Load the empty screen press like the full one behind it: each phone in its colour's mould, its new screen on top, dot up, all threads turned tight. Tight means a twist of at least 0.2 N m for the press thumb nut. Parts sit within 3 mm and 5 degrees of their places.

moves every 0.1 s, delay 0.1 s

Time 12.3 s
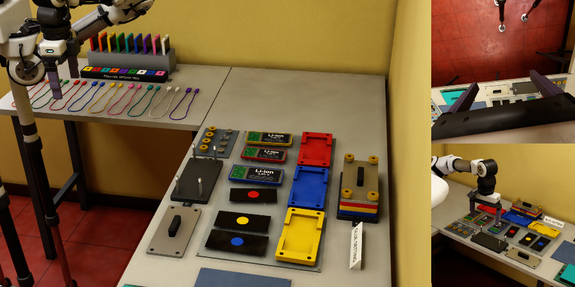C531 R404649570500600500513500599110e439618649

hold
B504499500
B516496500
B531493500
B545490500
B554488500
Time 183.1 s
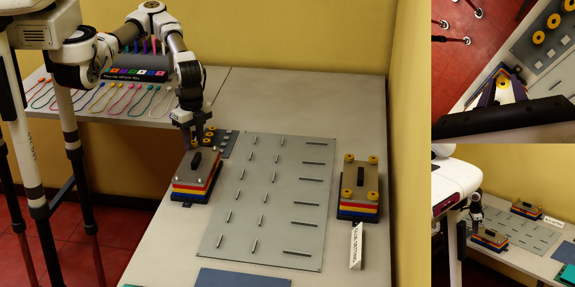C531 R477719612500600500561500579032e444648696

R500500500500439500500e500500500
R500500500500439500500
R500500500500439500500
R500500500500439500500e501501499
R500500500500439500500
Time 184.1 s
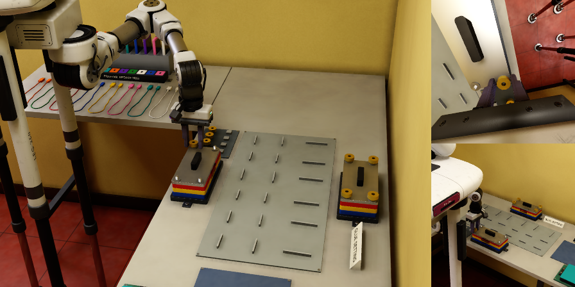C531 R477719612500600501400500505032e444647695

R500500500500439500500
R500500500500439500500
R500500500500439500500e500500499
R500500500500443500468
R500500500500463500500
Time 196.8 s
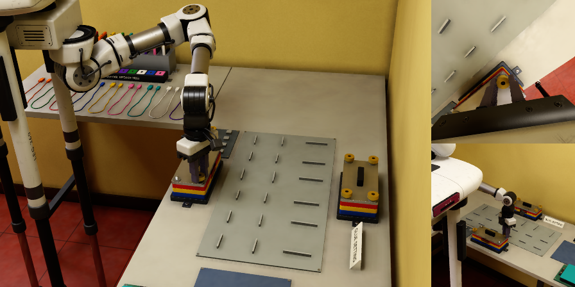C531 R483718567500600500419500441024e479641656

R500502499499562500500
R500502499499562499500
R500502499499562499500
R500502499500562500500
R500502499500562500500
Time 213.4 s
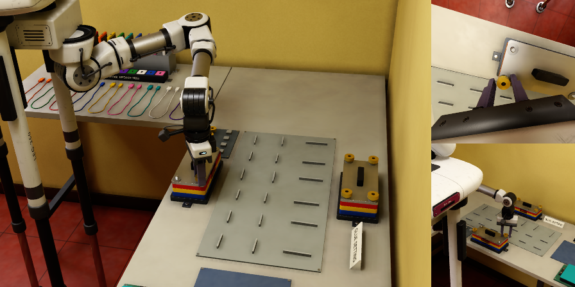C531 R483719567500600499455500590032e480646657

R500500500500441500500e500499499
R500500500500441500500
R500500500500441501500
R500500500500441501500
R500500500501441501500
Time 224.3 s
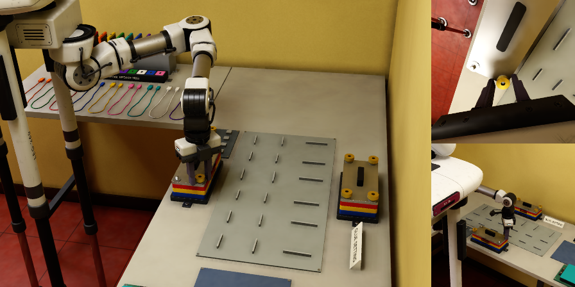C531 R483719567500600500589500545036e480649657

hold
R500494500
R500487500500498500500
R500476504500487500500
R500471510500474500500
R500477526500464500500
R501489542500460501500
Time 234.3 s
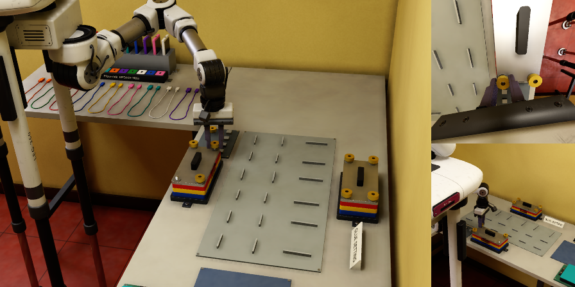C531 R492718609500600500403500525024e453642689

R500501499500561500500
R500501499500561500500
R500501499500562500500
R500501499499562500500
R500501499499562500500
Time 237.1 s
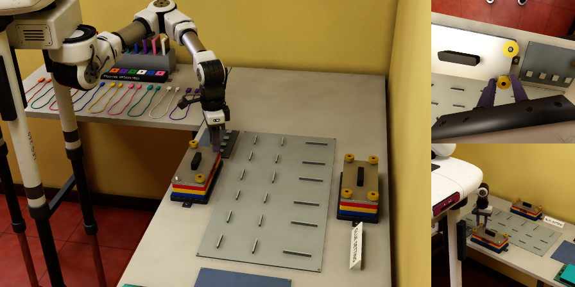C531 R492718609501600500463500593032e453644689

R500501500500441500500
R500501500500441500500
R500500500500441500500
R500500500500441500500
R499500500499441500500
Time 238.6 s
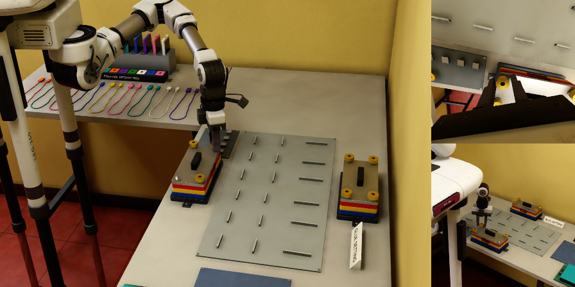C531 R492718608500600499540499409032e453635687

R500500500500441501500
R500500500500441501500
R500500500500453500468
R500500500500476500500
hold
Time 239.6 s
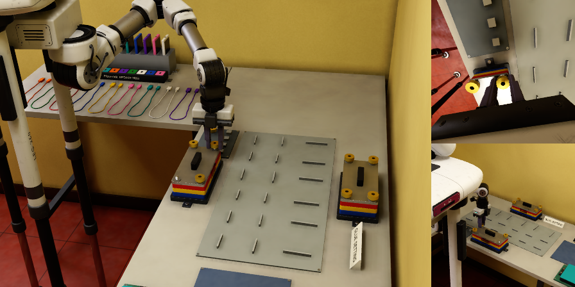C531 R492718609500600499598500478024e453632686

R500500500500552500500
R500500500500558499500
R500500500500559499500
R500500500500560499500e500511503
R500500499500560499500
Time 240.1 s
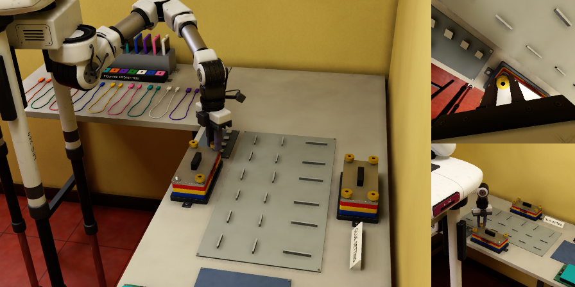C531 R492718609500600500540500409024e453636687

R501500499500560499500
R501500499499559500500
R501500499499559500500
R501500499499559499500
R501500499499560499500
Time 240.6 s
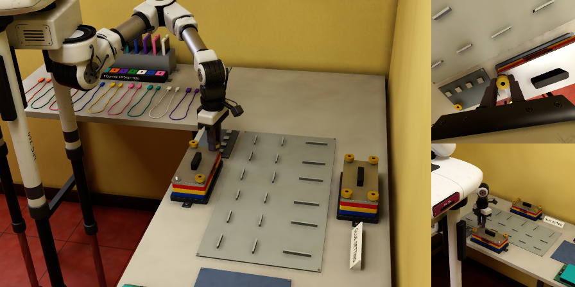C531 R492719609499600500440500420024e453640688

R500499498499560499500
R500499498499560500500
R500499498499560500500
R500499498499559499500
R500499498499559500500
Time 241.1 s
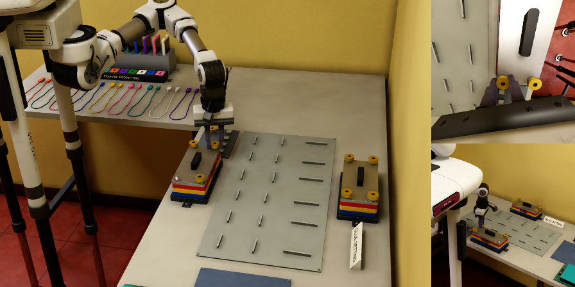C531 R492719609500600500401500514024e453642689

R500499498500560500500
R500499498500560500500
R499499498499560500500
R499499498499559500500
R499499498500559500500
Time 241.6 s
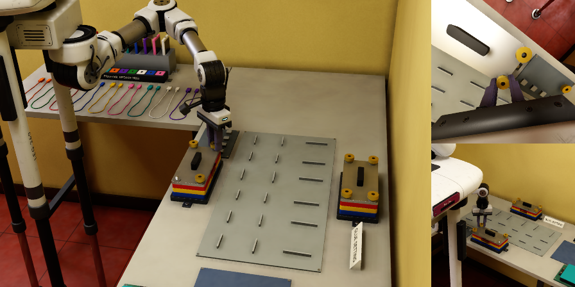C531 R493719609500600500464500593024e453644689

R499499499500560500500
R499499499499560500500
R499499499499560500500
R499499499500559500500
R499499499500547499510
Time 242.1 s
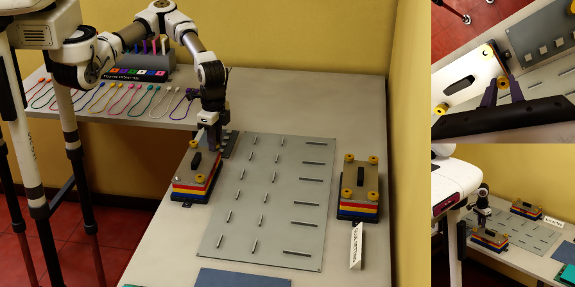C531 R492719609500600500564500577024e453646689

R499499499499524500508
R499499500499507500500
hold
R499499500500500500500
R500500500
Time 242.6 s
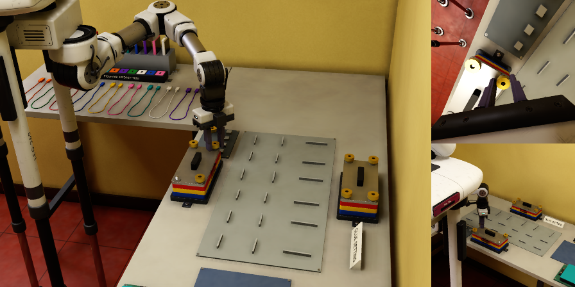C531 R492718609500600499585500552032e453646690

hold
hold
hold
R500500500500476500500e501503499
R500500500500453500500
R500500500500442500500
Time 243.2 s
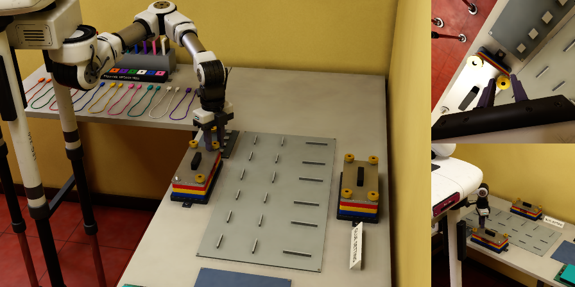C531 R492719609500600500564500577032e453647690

R500500500500441501500
R500500500500441501500
R500500500500441500500
R500500500500441500500
R500500500500441500500
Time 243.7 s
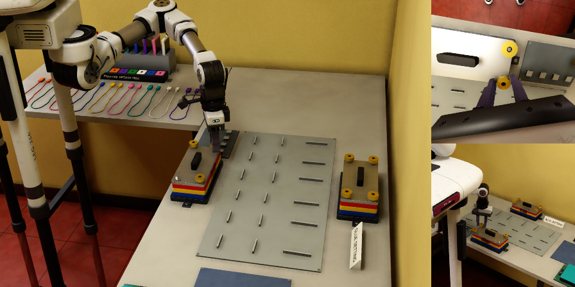C531 R492719609500600500465500594032e453644689

R500500500500441501500
R500500500500441500500e500499500
R500500500500441500500
R500500500500441500500
R500500500500441500500
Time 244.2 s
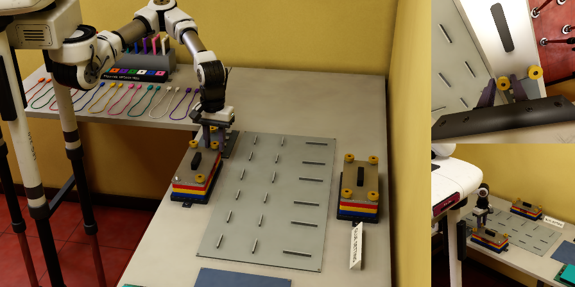C531 R492719608500600500401500516032e454643688

R500500500500441500500
R500500500499441500500
R500500500499441500500
R500500500500441501500
R500500500500441501500
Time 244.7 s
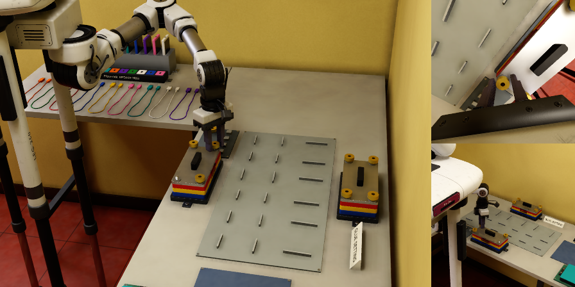C531 R492719609500600500438500422032e453640688

R500500500500441500500
R500500500500441500500e499497500
R500500500500441500500
R500500500500441501500
R500500500500441501500
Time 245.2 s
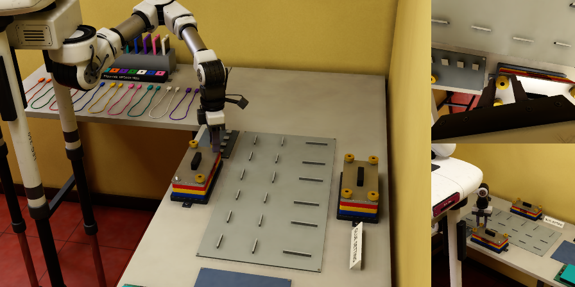C531 R492719609500600499537499407032e453637687

R500500500500440500500
R500500500500441500500
R500500500500445500468
R500500500500464501500
hold
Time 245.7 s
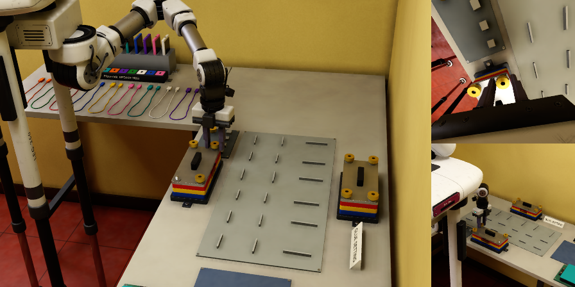C531 R492719609500600499597500475032e453632686

R500500500500498500500
hold
hold
R500500500500504500500
R500500500500523500500
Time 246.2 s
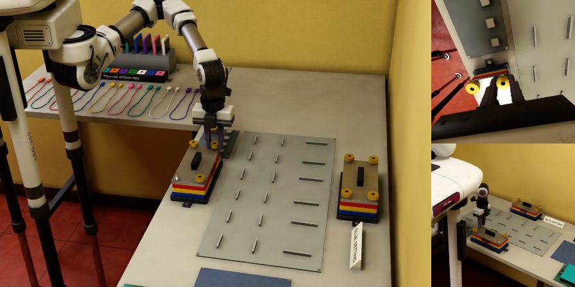C531 R492719609500600499597500475024e453632686

R500500500500545500500
R500500500500557499500e500511504
R500500500500559499500
R500500500500559499500
R500500499500559499500
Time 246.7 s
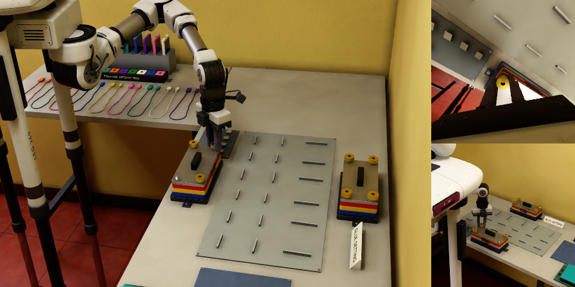C531 R492719609500600500538500407024e453636687

R500500499500559500500
R501500499499559500500
R501500499499559500500
R501500499499559499500
R501500499499559499500
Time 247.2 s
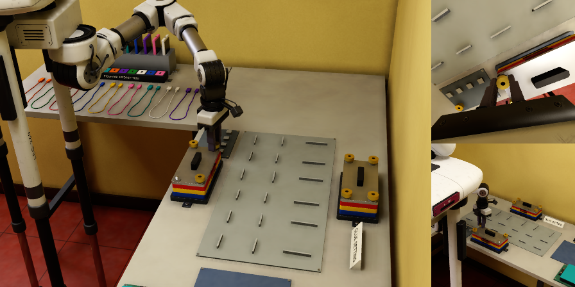C531 R492719609500600500438500421024e453639688

R500500498499559500500e500509502
R500500498500559500500
R500500498499560500500
R500500498499560500500
R500500498499559500500
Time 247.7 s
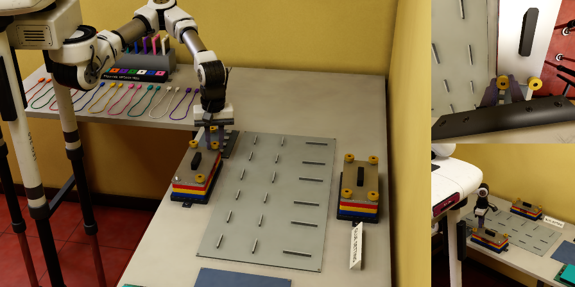C531 R492719609500600500401500516024e453642689

R500500498499559500500
R500500498499559500500
R499500498499559500500
R499500498499559500500
R499500498499560500500
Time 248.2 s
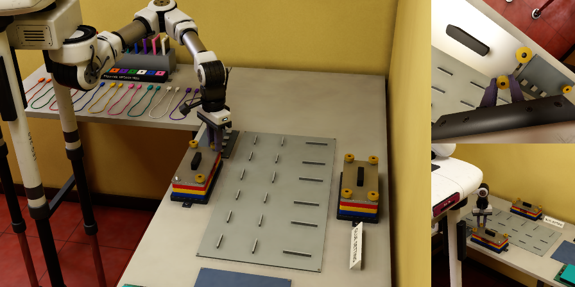C531 R493719609500600500464500593024e453645689

R499500498499560500500
R499500499499559500500
R499500499499559500500
R499500499499559500500
R499500499500556500510
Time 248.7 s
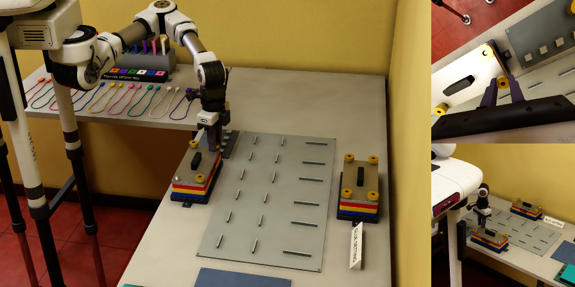C531 R492719609500600500564500577024e453646689

R499500499500536500508
R499500499499514500500
hold
hold
R500500500500500500500
hold
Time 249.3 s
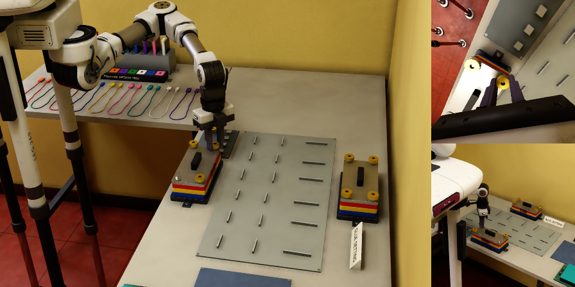C531 R492719609500600500585500552024e453647689

hold
hold
hold
R500500500500476500500
R500500500500453500500
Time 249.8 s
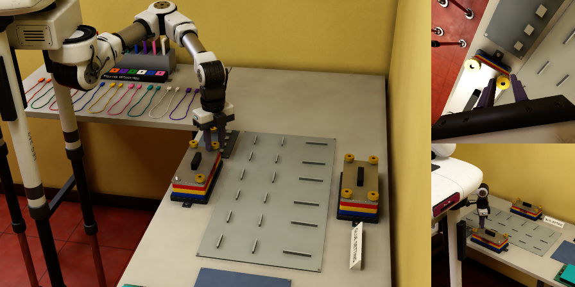C531 R492719609500600500579500562032e453646689

R499500500500442500500e500500500
R499500500500441500500
R500500500500441501500
R500500500500441501500
R500500500500441500500
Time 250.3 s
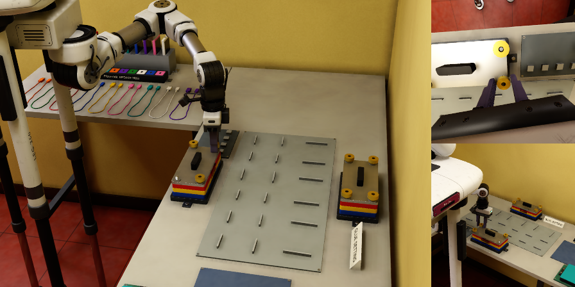C531 R492719609500600500486500599032e454645689

R500500500500441500500
R500500500500441500500
R500500500500441500500
R500500500500441500500
R500500500499441500500e499499500
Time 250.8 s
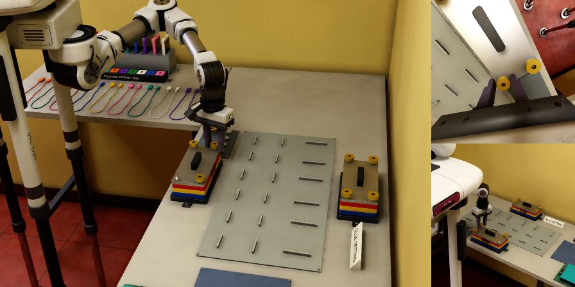C531 R492719608500600500407500537032e454642688

R500500500499440500500
R500500500500440500500
R500500500500441501500
R500500500500441501500
R500500500500441500500
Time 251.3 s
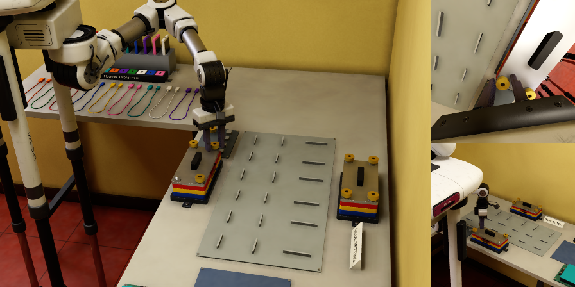C531 R492719608499600500423499436032e453640688

R500500500500441500500e499496500
R500500500500441500500
R500500500500441501500
R500500500500441500500
R500500500500441500500
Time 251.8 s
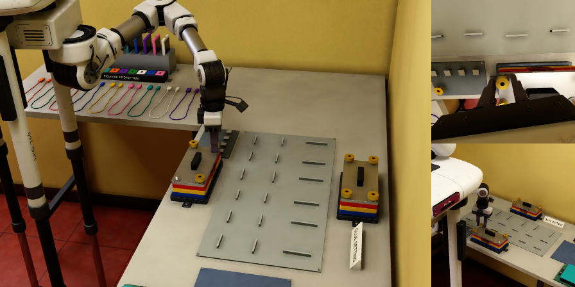C531 R492719608500600500517500402032e453637687

R500500500500441500500
R500500500500441501500e500496499
R500500500500441501500
R500500500500445500468
R500500500500464500500
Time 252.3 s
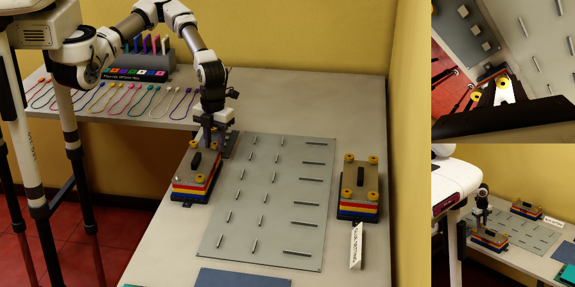C531 R492719609500600499594500465032e453634686

hold
hold
hold
hold
R500500500500504500500
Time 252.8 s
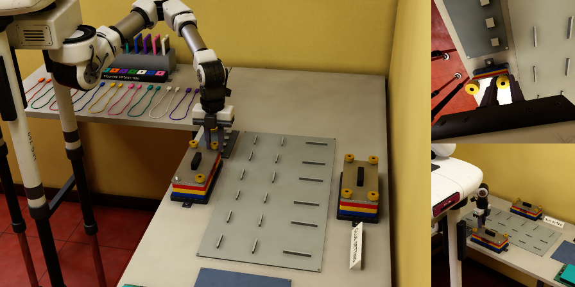C531 R492719608500600499597500477024e453633686

R500500500500523500500
R500500500500545500500
R500500500500557500500
R500500500500559499500
R500500500500559499500
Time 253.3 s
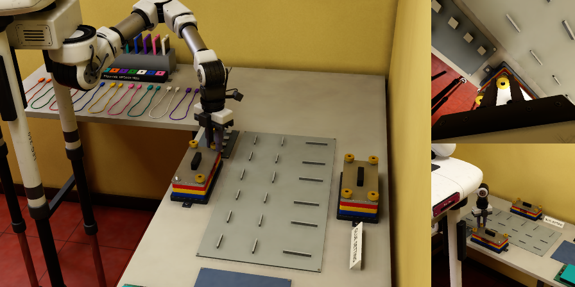C531 R492719609500600499556500417024e453636687

R501500500500559499500
R501500499500559499500
R501500499500559499500e500510503
R501500499499559499500
R501500499499559499500
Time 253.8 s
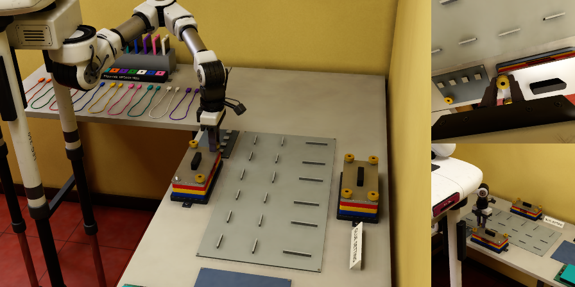C531 R492719609500600500456500410024e453640688

R501500499499559499500
R501500498499559500500
R501499498500560500500
R500499498500560500500
R500499498499559500500
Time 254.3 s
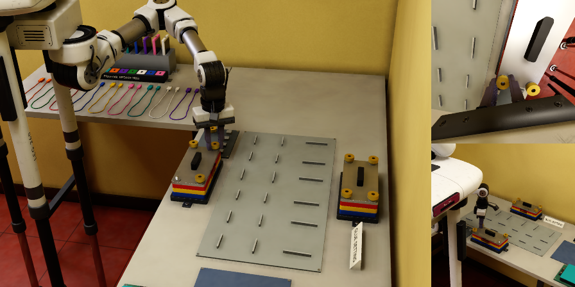C531 R492719609500600501400500495024e454642688

R500499498499559500500
R500499498499559500500
R500499498499559500500
R499499498499560500500
R499499498499560500500
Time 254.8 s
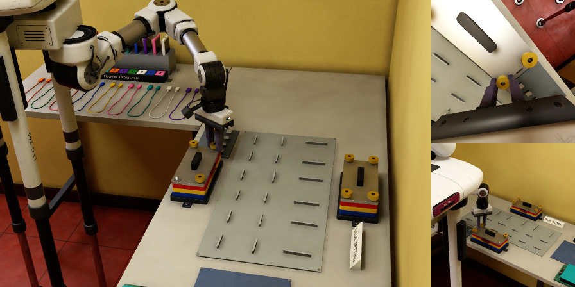C531 R493719609500600501446499584024e454644689

R499499498499559500500
R499499498499559500500
R499499499499559500500
R499499499499559500500
R499499499499559500500
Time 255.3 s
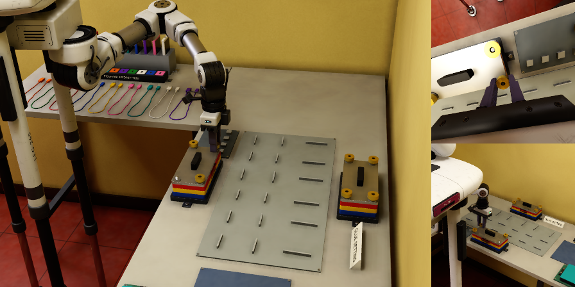C531 R493719609500600500547500588024e453646689

R499499499499556499510
R499499499500536500508
R499499500500514500500
hold
hold
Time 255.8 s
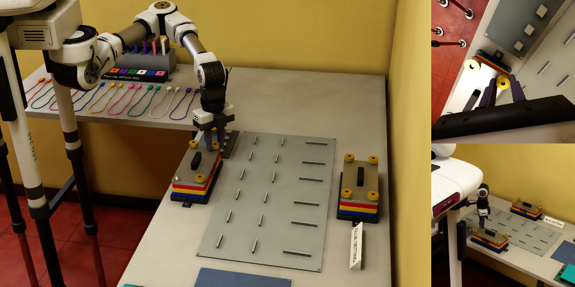C531 R492719609500600500585500552032e453647690

R500500500500500500500
hold
hold
R500500500500476500500
R500500500500451500500
R500500500500440500500e501501499
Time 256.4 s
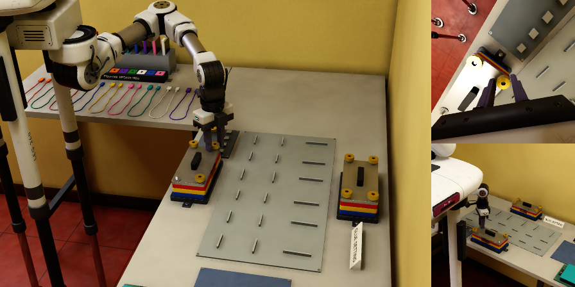C531 R492719609501600500564500577032e453646689

R500500500500439501500
R500500500499439501500
R500500500500439500500
R500500500500439500500
R500500500500439500500
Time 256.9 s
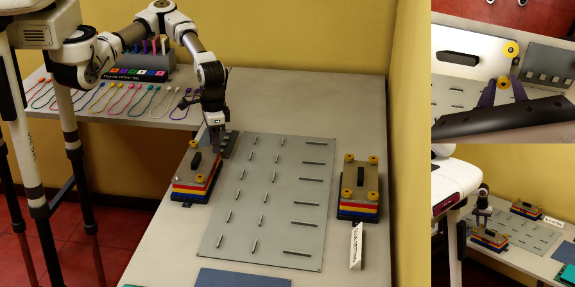C531 R492719608500600500461500592032e453645689

R500501500500439501500
R500500500500439501500
R500500500500439500500
R500500500500439500500
R500500500500439500500e499498501
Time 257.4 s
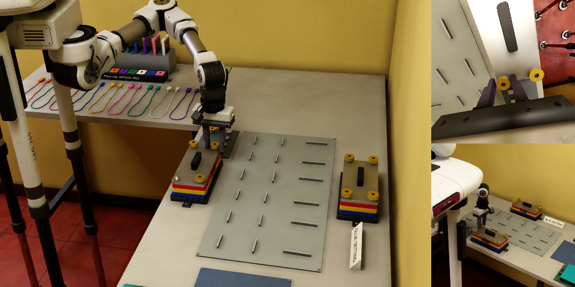C531 R492719609500600500400500508032e454642688

R500500500500439500500
R500500500500439500500
R500500500500439500500
R500500500500439500500
R500500500500443500468
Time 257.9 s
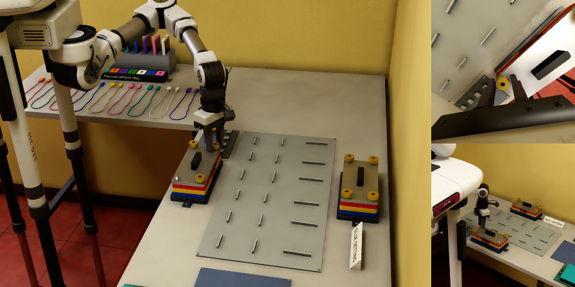C531 R492719609500600500447500415032e454640688

R500500500500463500500
hold
hold
hold
hold
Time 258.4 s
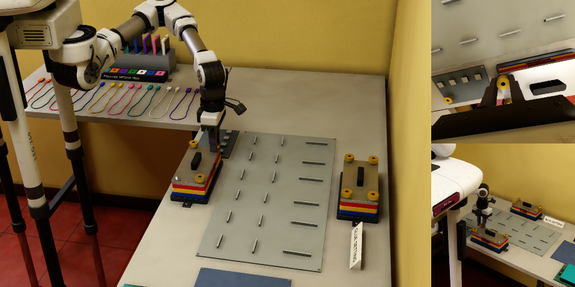C531 R492719609500600500477500403024e454639688

R500500499499504500500
R500500499499522500500
R500500499500542500500
R500500499500553500500
R500500499500556500500e500509503
R500500499500557500500
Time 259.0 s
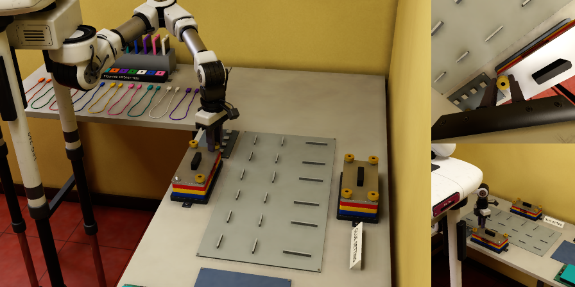C531 R492719609500600500427500432024e454641688

R500500499500556500500
R500500499499556500500
R500500499499556500500
R500500499500556500500
R500500499500556499500
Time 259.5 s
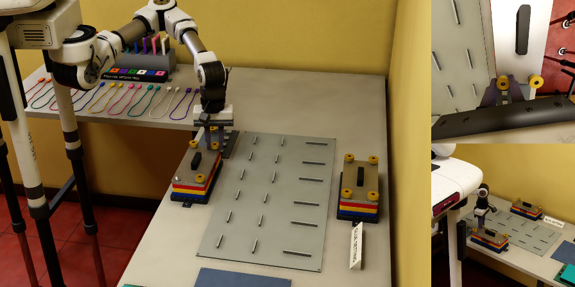C531 R492719609500600500403500524024e454643689

R500500499500557499500
R500500499500557500500
R500500499500556500500
R500500499500556500500
R500500499500556500500
